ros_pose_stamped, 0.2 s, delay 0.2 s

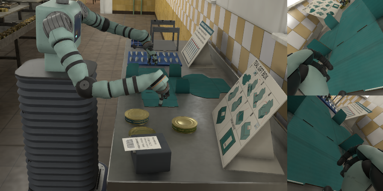R 516 -288 21, 9 20 -97, 42 88 22, 30, tips 13 10 91, 13 69 92, 5 36 62. L 491 257 23, 12 -19 -97, -50 84 -23, 30, tips 13 -10 91, 13 -69 91, 5 -36 63. Base. Camera 380 -1629 610, 3 92 -39, 100 -2 3
right_pose: {position: {x: 0.5165, y: -0.2882, z: 0.0210}, orientation: {x: 0.217, y: 0.970, z: 0.110, w: 0.022}}
right_gripper: {position: 0.0297}
right_thumb: {thumb_x: 0.0131, thumb_y: 0.0102, thumb_z: 0.0907}
right_index: {index_x: 0.0132, index_y: 0.0687, index_z: 0.0916}
right_middle: {middle_x: 0.0053, middle_y: 0.0365, middle_z: 0.0622}
left_pose: {position: {x: 0.4907, y: 0.2570, z: 0.0226}, orientation: {x: -0.262, y: 0.958, z: -0.110, w: 0.031}}
left_gripper: {position: 0.0301}
left_thumb: {thumb_x: 0.0129, thumb_y: -0.0099, thumb_z: 0.0907}
left_index: {index_x: 0.0131, index_y: -0.0687, index_z: 0.0914}
left_middle: {middle_x: 0.0053, middle_y: -0.0365, middle_z: 0.0627}
base: {forward: 0.0000, left: 0.0000, turn_left: 0.000}

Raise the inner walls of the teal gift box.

right_pose: {position: {x: 0.5146, y: -0.2859, z: 0.0110}, orientation: {x: 0.221, y: 0.969, z: 0.110, w: 0.022}}
right_gripper: {position: 0.0300}
right_thumb: {thumb_x: 0.0138, thumb_y: 0.0099, thumb_z: 0.0910}
right_index: {index_x: 0.0133, index_y: 0.0685, index_z: 0.0913}
right_middle: {middle_x: 0.0053, middle_y: 0.0367, middle_z: 0.0619}
left_pose: {position: {x: 0.4910, y: 0.2553, z: 0.0117}, orientation: {x: -0.263, y: 0.958, z: -0.110, w: 0.031}}
left_thumb: {thumb_x: 0.0132, thumb_y: -0.0098, thumb_z: 0.0907}
left_middle: {middle_x: 0.0053, middle_y: -0.0367, middle_z: 0.0619}
base: {forward: 0.0000, left: 0.0002, turn_left: 0.000}
